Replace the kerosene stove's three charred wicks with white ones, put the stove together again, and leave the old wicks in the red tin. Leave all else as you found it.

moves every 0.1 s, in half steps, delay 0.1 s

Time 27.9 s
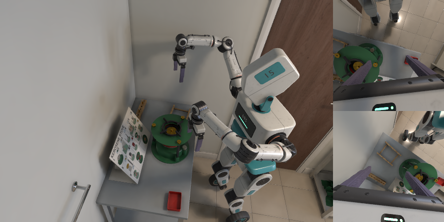C546 R530747570500600500526500403128e602692584 L549773450500600500526500403128e595710390

hold
L498498496
L485488479496494504500
L467472450493484510500e518474491
L452450419489474517500e531456486
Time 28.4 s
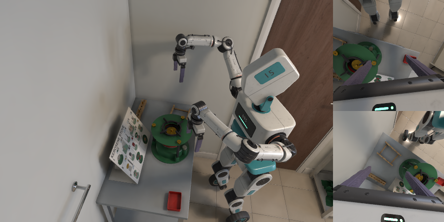C546 R530747570500600500526500403128e602692584 L547771447498600498529499404128e595710390

L440426387487466521500e543446484
L438402359485460527500e557440479
L447378337484454531500e569436476
L466358322486450535500e577436478
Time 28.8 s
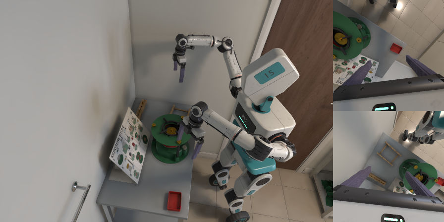C546 R530747570500600500525500403128e602692584 L534754420483598486554497416128e604699386

L488346316488448537500e585440477
L512346321492450536500e585448479
L533354334494454532500e581458482
L546374357496460528500e573468486
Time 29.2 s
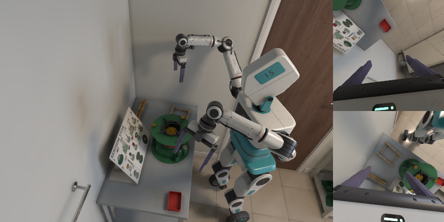C546 R530747570500600500526500403128e602692584 L534721381467589470581511442128e622686381

L548400387497468524500e562476491
L540430420497476518500e546486494
L524462455499486510500e524492497
L509486481
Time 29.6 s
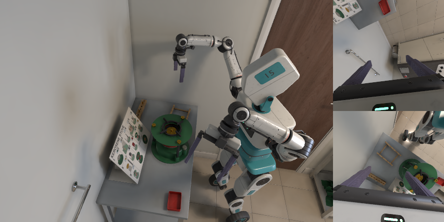C546 R530747570500600500525500403128e602692584 L543701359460583461588524460128e635681378

hold
hold
hold
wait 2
L498502502
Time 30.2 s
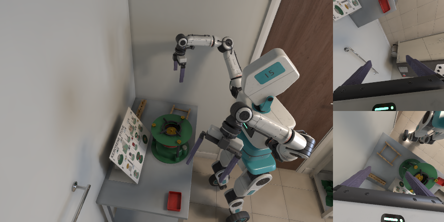C546 R530747570500600500526500403128e602692584 L544701358460583461589524461128e636681378

hold
hold
hold
B504500505
B515500519
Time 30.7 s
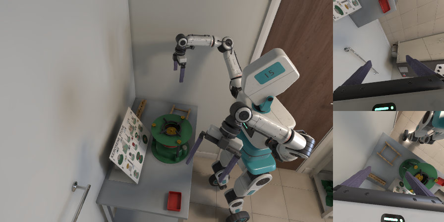C546 R530747570500600500526500403128e602692584 L543701358460583461589524461128e636681378

B529501537
R492502494 L494506494 B540502550
L496506492 B544502554
R498500496 L500500496500498500500 B539502549
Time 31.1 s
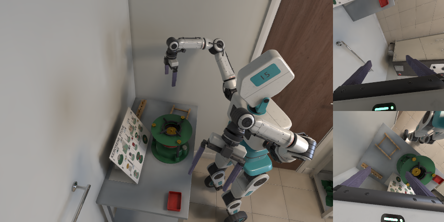C546 R511747554500600500535500406128e582692575 L545701345464583457592524469128e636681373

B528501535
R505498505 B512500516
R505498507 L503496507
hold
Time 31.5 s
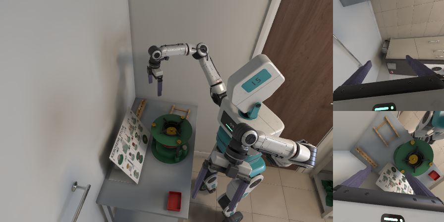C546 R490747533501600501545500411128e559692562 L548701328469583453595524481128e635681368

hold
hold
hold
hold
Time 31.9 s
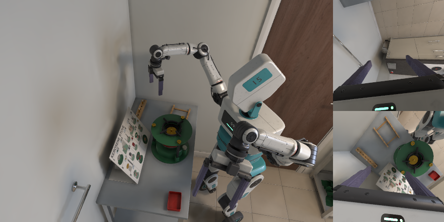C546 R492747535500600500544500410128e561692563 L548701330469583453595524480128e635681368

R502500502
hold
hold
hold
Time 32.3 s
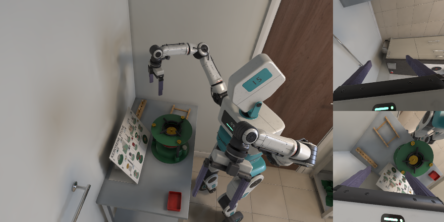C546 R492747535500600500545500410128e561692563 L548701330469583453595524480128e635681368

R502500502
R503500507500504500500
R504502515500510500500
R507504523498514500500
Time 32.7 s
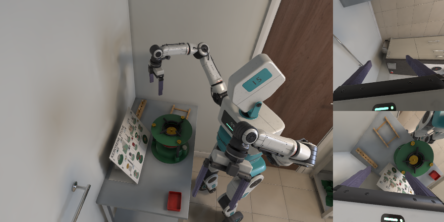C546 R492747536500600500543500410128e561693563 L548701330469583453595524480128e635681368

R510506530498518500500
R513510534496522499500
R516514539496526499500
R520518543496528497500
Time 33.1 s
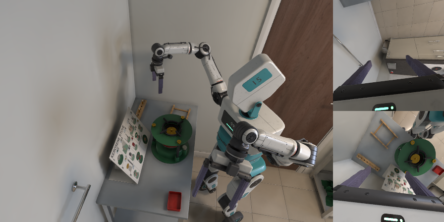C546 R495749542500600498529498404128e564695568 L548701330469583453595524480128e635681368

R522522544494532497500
R524528542495534495500
R526536540493536495500e523536538
R527542534493538493500e522544540
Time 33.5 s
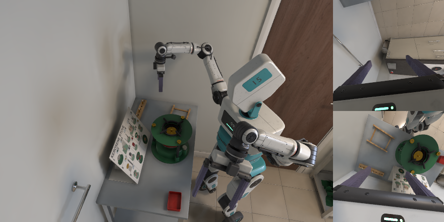C546 R500754552501600493504493400128e569700575 L548701330469583453595524480128e635681368

R528548528491538491500e519548537
R528554518492536489500e515552535
R525558508492536489500e511554532
R523560495492534487500e506558529
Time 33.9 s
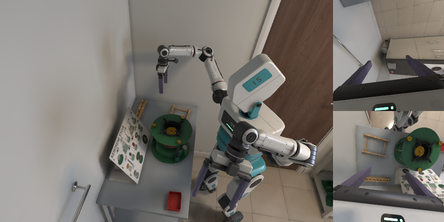C546 R506765557505599485475487404128e574711584 L548701330469583453595524480128e635681368

R520560485492532487500e498562524
R518560472492530485500e493564519
R516556462494526485500e488566514
R511552451496524485500e479560507
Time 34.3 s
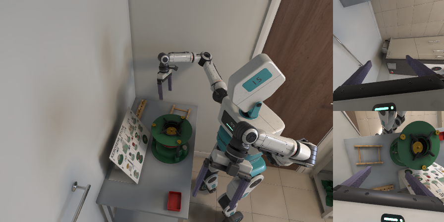C546 R510778553510597477451485414128e574724589 L548701330469583453595524480128e635681368

R509546443498522488500e473558502
R507540438502518488500e470552498
R506532436503516490500e461542490
R504526434505514491500e459536488
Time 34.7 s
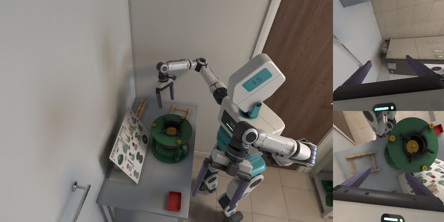C546 R512788540515596475438490422128e569736590 L548701330469583453595524480128e635681368

R502518434507512495500e458528486
R502512436509512497500
R503506440508512499500
R500502445510510501500e461510478
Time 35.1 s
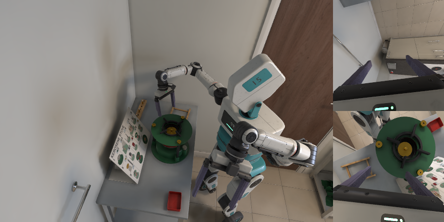C546 R512792526517596479430497429128e560743586 L548701330469583453595524480128e635681368

R500498449512508504500e461498476 Le502498498
R501494456513508506500e465492475
R498490457513510508500e465486475 Le500502500
R499488464513510508500e471484475
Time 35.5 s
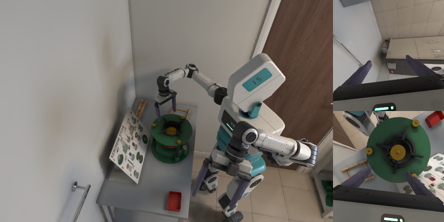C546 R512791515512598487426501433128e552743581 L548701330469583453595524480128e635681368

R498490473511510508500e477482478
R497490479509508509500
R498490484509506509500
R500492488509506507500e486486486
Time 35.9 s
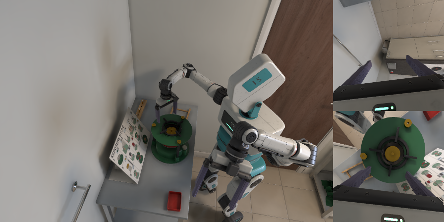C546 R512789510505600495421501439128e546740577 L548701330469583453595524480128e635681368

R498492490505506505500e491484491
R497494491503504505500e493486491
R499496496503502505500
hold
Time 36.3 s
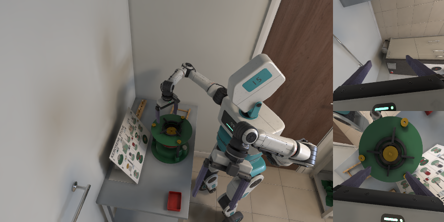C546 R511788508501600499419500442128e544737574 L548701330469583453595524480128e635681368

hold
R500500500
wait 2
R500508500500500500460
R500520500500500500460
R500532500500498500460
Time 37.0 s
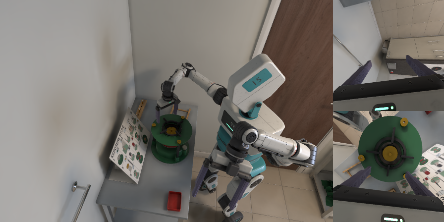C546 R511788508500600500419500442128e543737574 L548701330469583453595524480128e635681368

R500540500
R502534500500500500460
R502524500500500500460
R500512500500500500460
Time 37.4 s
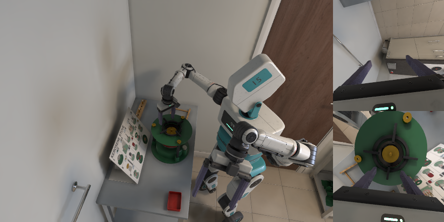C546 R512795508500600500419500441088e544739575 L548701330469583453595524480128e635681368

R498504500500500500460
R500500500500500500480
R500500500500500500469
hold
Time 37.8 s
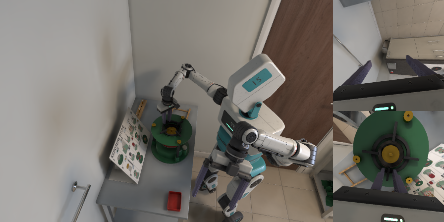C546 R512797508500600500419500441030e544739575 L548701330469583453595524480128e635681368

hold
hold
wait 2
R500486500
R500470500
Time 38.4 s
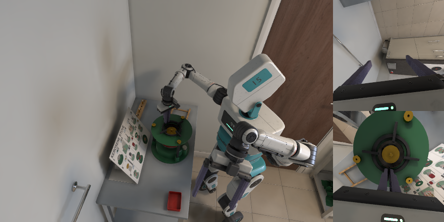C546 R512797508500600500419500441008e544739575 L548701330469583453595524480128e635681368

R497454491
R494448483
R488462462
R479484438
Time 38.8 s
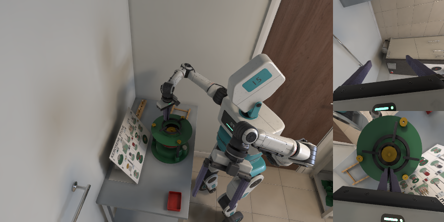C546 R510788505500600501419500441008e542737573 L548701330469583453595524480128e635681368

R470496415e448474429
R465498400e446474417
R463496393e451478412
R465500394
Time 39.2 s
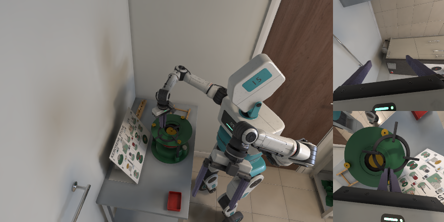C546 R504787486500600501419501441008e531732558 L548701330469583453595524480128e635681368

R463504395
R463510397
R465524400
R468542406
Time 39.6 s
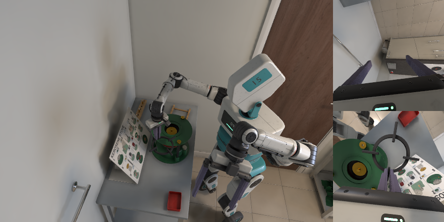C546 R496789464500600501419501441008e522730536 L548701330469583453595524480128e635681368

R471564421
R475582436e492532434
R483596455e495540455
R490604472e496546471
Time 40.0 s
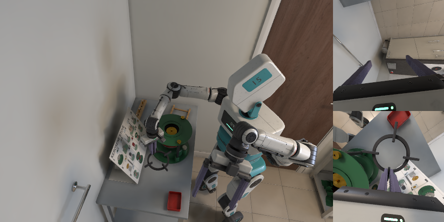C546 R490804447500600501419501441008e519735517 L548701330469583453595524480128e635681368

R496608489
R498608498498500500500
R500608502
R500604502
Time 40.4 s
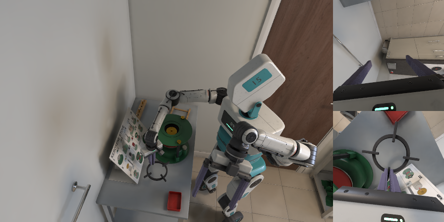C546 R489828445500600501419501441008e519746512 L548701330469583453595524480128e635681368

R500586500e505540491
R502564500e503528490
R502542500
R502532500498500500522
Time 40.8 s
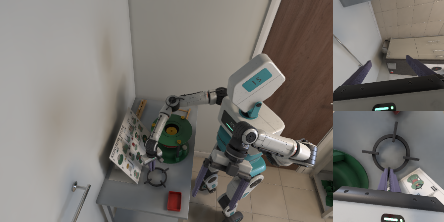C546 R489846445500600501419501441008e520755509 L548701330469583453595524480128e635681368

R500516500
R500504500
hold
hold
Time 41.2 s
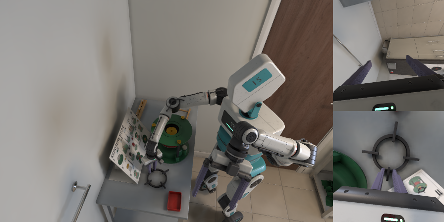C546 R489849445500600500419500441030e520758509 L548701330469583453595524480128e635681368

R500492500
R500482500
R500468500
R500460500
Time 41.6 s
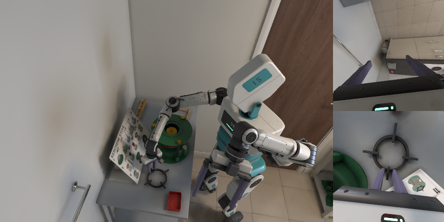C546 R489847445500600500419500441030e520757509 L548701330469583453595524480128e635681368

R500464500
R500476500
R502490502
hold
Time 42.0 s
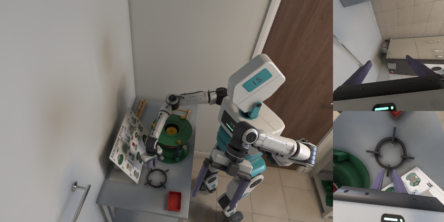C546 R489840445500600500419500441030e520754511 L548701330469583453595524480128e635681368

R500500500
hold
R500498498
R500484500
R500466500
R500436500e497464508
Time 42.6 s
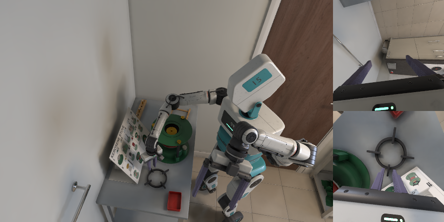C546 R489839445500600500419500441030e520753511 L548701330469583453595524480128e635681368

R500412500e497450510
R501394504e498444514
R506392511
R515390522
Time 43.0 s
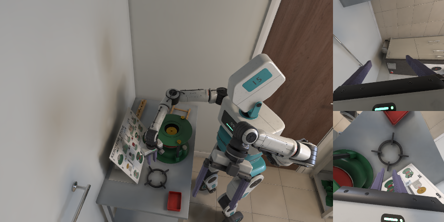C546 R490821445500600500419500441030e519743514 L548701330469583453595524480128e635681368

R525398538
R534414556
R544432573500500498503e512466579
R552454587e519476592
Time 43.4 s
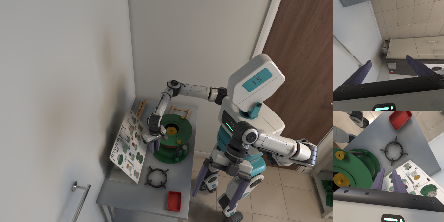C546 R494799453499600500419499441030e520734524 L548701330469583453595524480128e635681368

R557472593
R560488596
R560496596
R560500596
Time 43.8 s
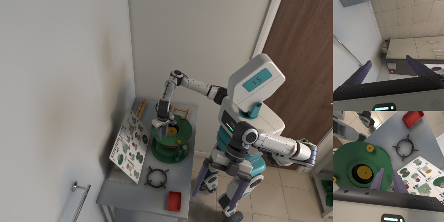C546 R506791473499600499419499441033e525731546 L548701330469583453595524480128e635681368

R557504592
R546518572
R533532551
R518536529
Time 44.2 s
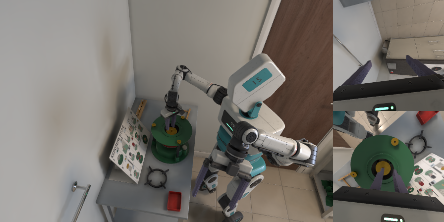C546 R518793491499600499419499441033e535735564 L548701330469583453595524480128e635681368

R506532511
R502520502
hold
hold
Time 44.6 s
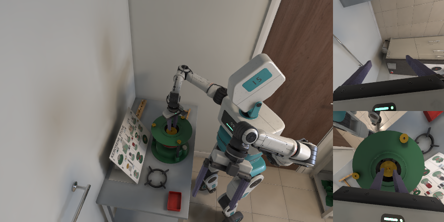C546 R521799495500600500419500441033e538738568 L548701330469583453595524480128e635681368

hold
hold
R500514500
R500526500
R500532500
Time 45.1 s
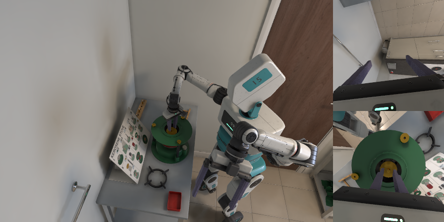C546 R521801495500600500419500441033e538738568 L548701330469583453595524480128e635681368

R500528500e502500502
R500516500
R500504500
hold
